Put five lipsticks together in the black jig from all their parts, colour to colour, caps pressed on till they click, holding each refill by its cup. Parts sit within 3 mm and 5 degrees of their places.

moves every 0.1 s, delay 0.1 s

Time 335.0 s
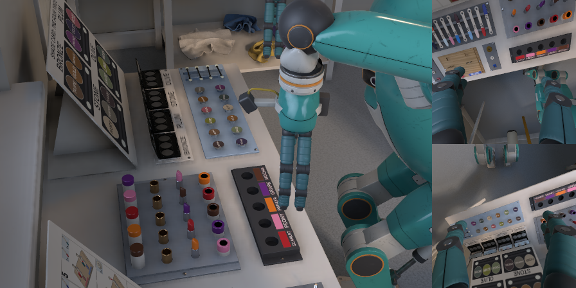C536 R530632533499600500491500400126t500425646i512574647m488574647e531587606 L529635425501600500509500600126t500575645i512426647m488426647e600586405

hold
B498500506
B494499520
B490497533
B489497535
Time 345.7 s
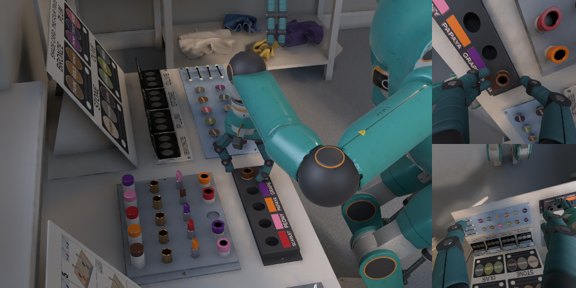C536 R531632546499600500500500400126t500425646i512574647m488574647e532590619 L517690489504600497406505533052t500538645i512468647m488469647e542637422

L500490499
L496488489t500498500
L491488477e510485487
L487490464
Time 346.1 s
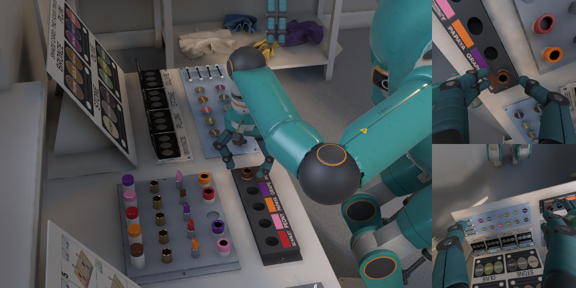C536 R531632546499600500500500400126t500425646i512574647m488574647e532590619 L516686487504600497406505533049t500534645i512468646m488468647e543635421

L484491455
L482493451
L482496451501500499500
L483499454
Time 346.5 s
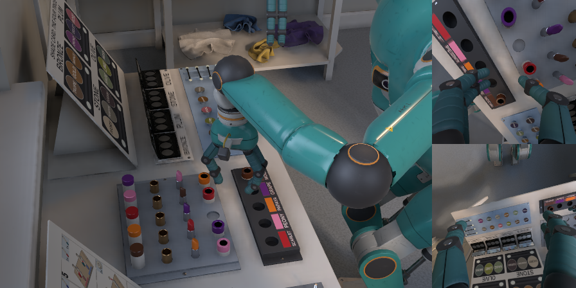C536 R531632546499600500500500400126t500425646i512574647m488574647e532590619 L509682469504600497406505533048t500533645i512468646m488468647e552628412

L485501459
L489504470500500500500
L493507481
L497506491
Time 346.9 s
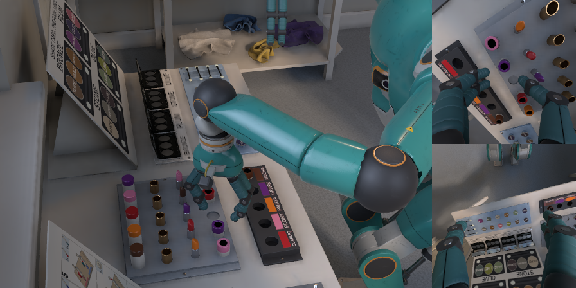C536 R531632546499600500500500400126t500425646i512574647m488574647e532590619 L502682453505600498406505533048t500533645i512468646m488468647e558626407

L500504498
L500502501
hold
hold
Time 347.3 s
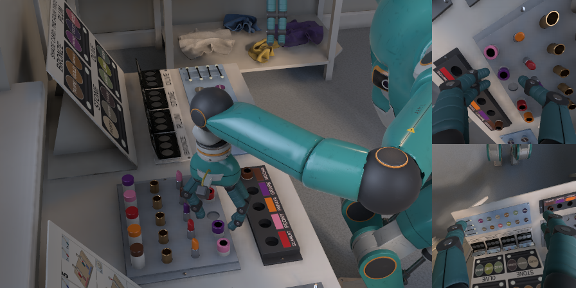C536 R531632546499600500500500400126t500425646i512574647m488574647e532590619 L501685449505600498406505533048t500533645i512468646m488468647e559626407

L500500500
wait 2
L500506500t500495500i500505500m500506499
L501511500
L500511500m500505500
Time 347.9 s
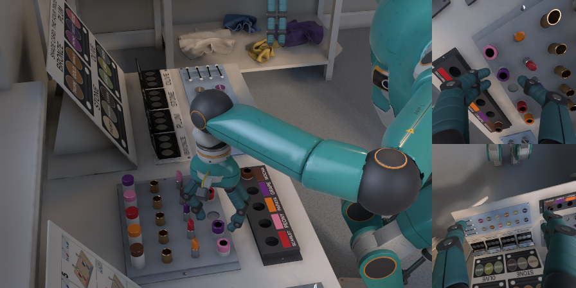C536 R531632546499600500500500400126t500425646i512574647m488574647e532590619 L501686450505600498406505533044t500531645i512470646m488471646e559626407

L500508500t500496500i500504500m500504500
L500505500t500496500i500504500m500504500
L500502500t500496500i500504500m500505500
Lt500496500i500504500m500504500
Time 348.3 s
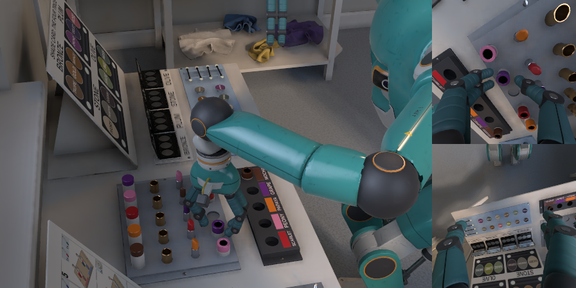C536 R531632546499600500500500400126t500425646i512574647m488574647e532590619 L501689450505600498406505533035t500527645i512474646m488476646e559628407

Lt500496500i500504500m500504500
Lt500496500i500504500m500504500
Lt500496500i500504500m500504500
Lt500496500i500504500m500504500
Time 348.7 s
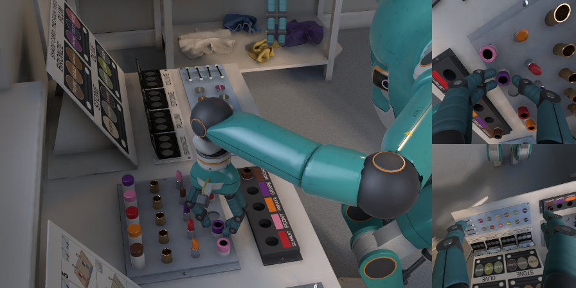C536 R531632546499600500500500400126t500425646i512574647m488574647e532590619 L501689450505600498406505533024t500521645i512480646m488481646e559628407

Lt500496500i500504500m500504500
Lt500496500i500504500m500504500
Lt500501500i500504500m500500501
Lt500499500i500501500m500501500
L500497500t500495498i500502499m500504498
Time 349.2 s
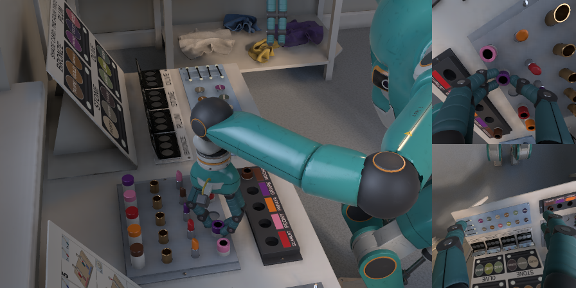C536 R531632546499600500500500400126t500425646i512574647m488574647e532590619 L501689450505600498406505533018t500518646i512483647m488484647e559628407

L501493501t500493498i500502499
L505490507t500495498m500503499
L509489515i500503498
L515489525m500503499
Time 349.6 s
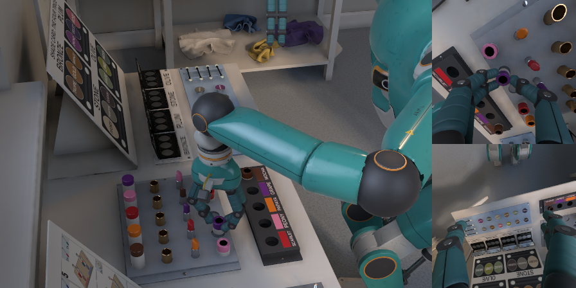C536 R531632546499600500500500400126t500425646i512574647m488574647e532590619 L502687451505600498406505533016t500517645i512483647m488485646e559627407

L520491533t500495499i500504499m500504499
L522493537e491500506
L522495537e489501507
L520498533t500494498i500505499m500505499
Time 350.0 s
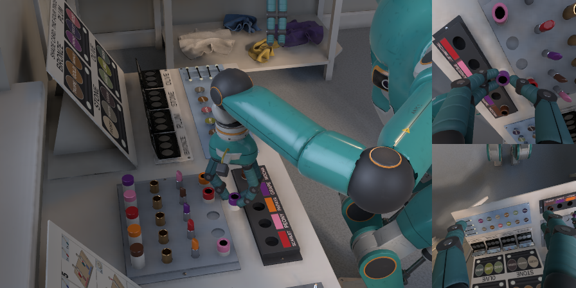C536 R531632546499600500500500400126t500425646i512574647m488574647e532590619 L510683464504600498406505533016t500517645i512483646m488485647e556627408

L517502528
L512504519
L507507512i500505498m500505498
L503506505501500499500
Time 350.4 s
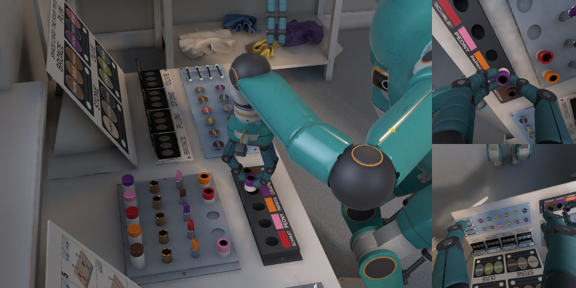C536 R531632546499600500500500400126t500425646i512574647m488574647e532590619 L518683476504600498406505533016t500517645i512484647m488485647e552629412

L501504502t500493497i500506498
L500502500
hold
hold
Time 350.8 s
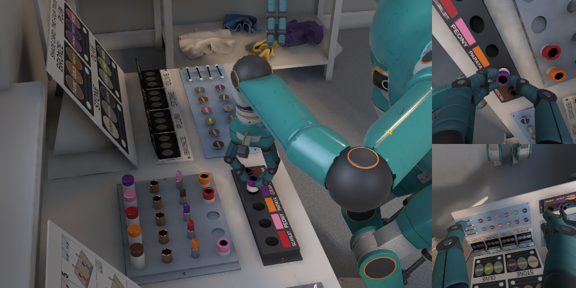C536 R531632546499600500500500400126t500425646i512574647m488574647e532590619 L519685478505600499406506533015t500517645i512484646m488485647e551630413

Lm500505498
hold
hold
L500501500
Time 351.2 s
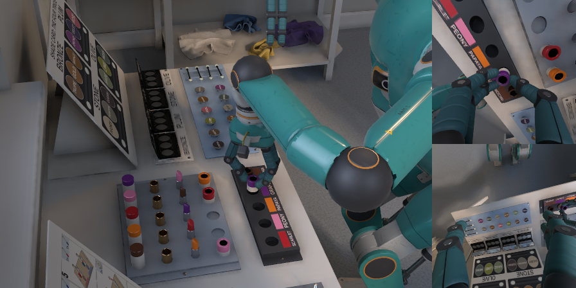C536 R531632546499600500500500400126t500425646i512574647m488574647e532590619 L519685477505600499406506533015t500517645i512484646m488485646e551630413

L500503500
L500505500
L500505500
L500506500
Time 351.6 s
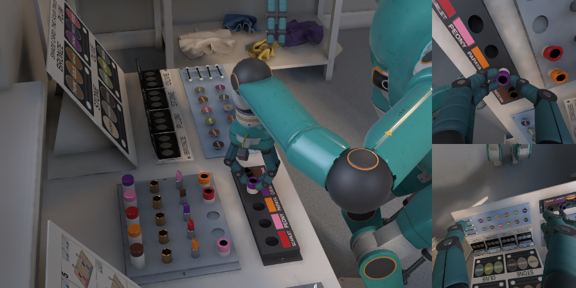C536 R531632546499600500500500400126t500425646i512574647m488574647e532590619 L519686477505600498406506533015t500517645i512484646m488485646e551631413

L500507500
L500507500
L500506500
hold
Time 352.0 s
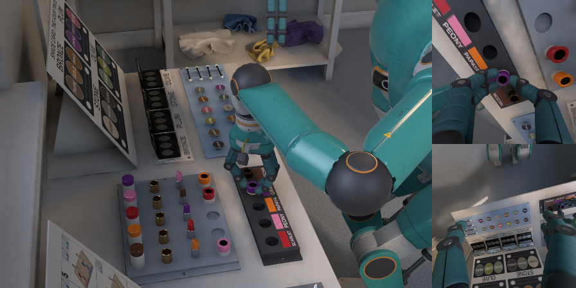C536 R531632546499600500500500400126t500425646i512574647m488574647e532590619 L519689477505600499406506533015t500517645i512484646m488485646e551632413

hold
Lt500495498i500505498m500504499
Lt500498500i500502500m500501500
Lt500501500i500499500m500499500
Lt500502500i500498500m500498500
L500501500t500503500i500497500m500497500
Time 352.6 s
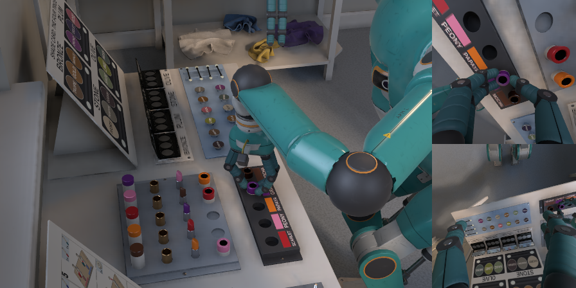C536 R531632546499600500500500400126t500425646i512574647m488574647e532590619 L519689477505600499406505533017t500517645i512483647m488484647e551633413

Lt500504500i500496500m500496500
Lt500514500i500488500m500486500
Lt500519500i500488500m500486500
Lt500518500
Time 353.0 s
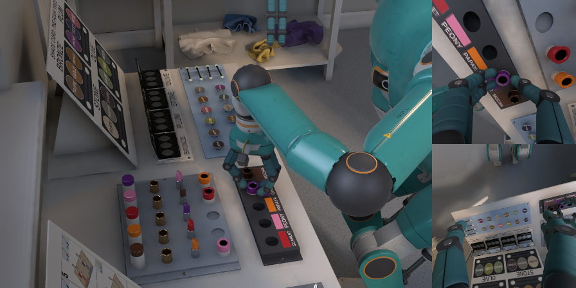C536 R531632546499600500500500400126t500425646i512574647m488574647e532590619 L519690477505600499406505533027t500522645i512478647m488478647e551633413

hold
L500499500t500500501i500498500
L500495500t500495501
L498490501
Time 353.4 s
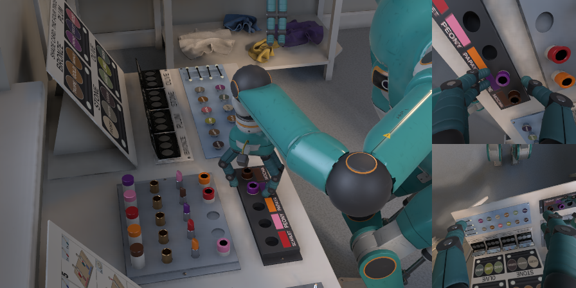C536 R531632546499600500500500400126t500425646i512574647m488574647e532590619 L519690477505600499406506533053t500538645i512469647m488468647e551633413

L491487503
L481485505
L468485509
L459487512
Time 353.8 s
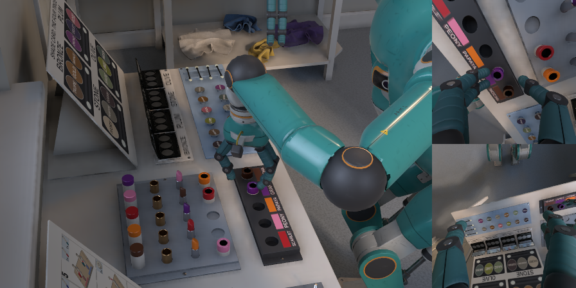C536 R531632546499600500500500400126t500425646i512574647m488574647e532590619 L516685478505600498406506533048t500533646i512468647m488468647e549631415

L459493512
L464499510
R500500500 L476506507
L487510503
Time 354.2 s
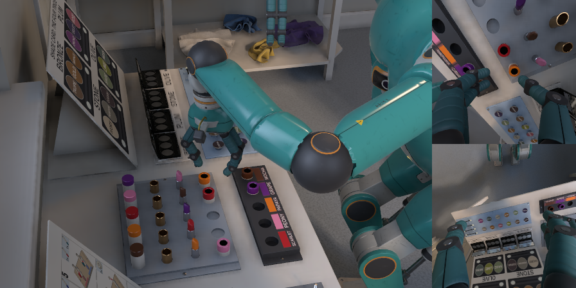C536 R531632546499600500500500400126t500425646i512574647m488574647e532590619 L498681484506600499406506533048t500533646i512468647m488468647e539632426

L494509501
L498505500
L500502500
hold
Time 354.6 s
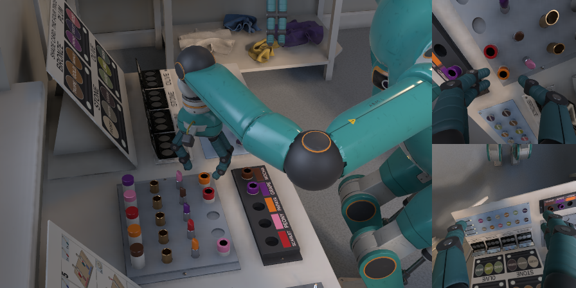C536 R531632546499600500500500400126t500425646i512574647m488574647e532590619 L494684485506600498406506533048t500533646i512468647m488468647e537634428

hold
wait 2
L500506500t500495500i500505500m500505500
L500511499
L501511499t500495500i500505500m500505500
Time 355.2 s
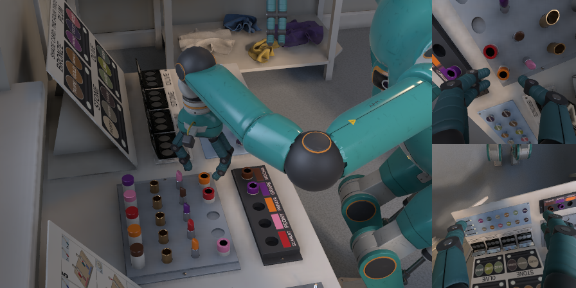C536 R531632546499600500500500400126t500425646i512574647m488574647e532590619 L494685485505600498406505533048t500533646i512468647m488468647e537634428

L500509500t500495500i500505500m500505500
L500505501t500495500i500505500m500505500
L500502500t500495500i500505500m500505500
Lt500494500i500505500m500505500
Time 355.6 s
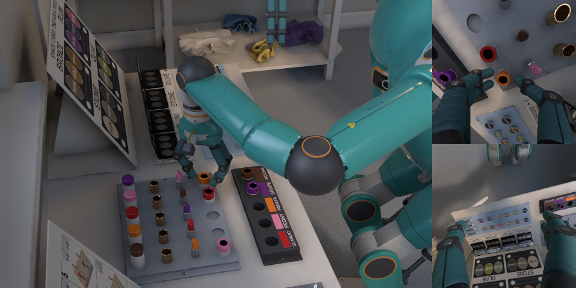C536 R531632546499600500500500400126t500425646i512574647m488574647e532590619 L494689485505600498406506533033t500526646i512476647m488475647e538636428

Lt500495500i500505500m500505500
Lt500495500i500505500m500505500
Lt500495500i500505500m500505500
Lt500495500i500505500m500505500
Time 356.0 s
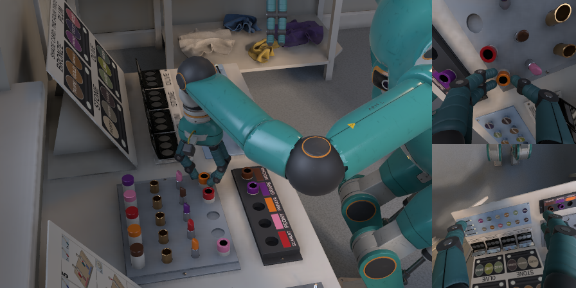C536 R531632546499600500500500400126t500425646i512574647m488574647e532590619 L494689485505600498406506533021t500519646i512481647m488481647e538636428

Lt500499500i500502500m500506500
Lt500497499i500502499m500502499
Lt500493497i500504498m500504498
Lm500503498
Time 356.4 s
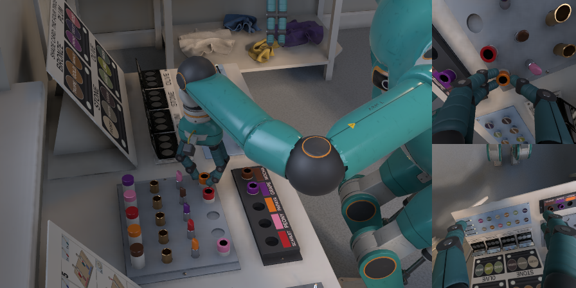C536 R531632546499600500500500400126t500425646i512574647m488574647e532590619 L494689485505600498406506533017t500518646i512484647m488484647e538636428

L500497500
L501493500
L507489496m500504499
L515488490
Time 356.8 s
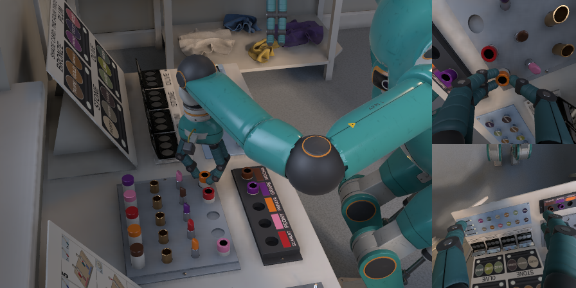C536 R531632546499600500500500400126t500425646i512574647m488574647e532590619 L494688485505600498406506533016t500516645i512484646m488483647e538636427

L525490483m500505498
L532491478i500505498
L535493476e529484470
L535495476t500493497m500505498
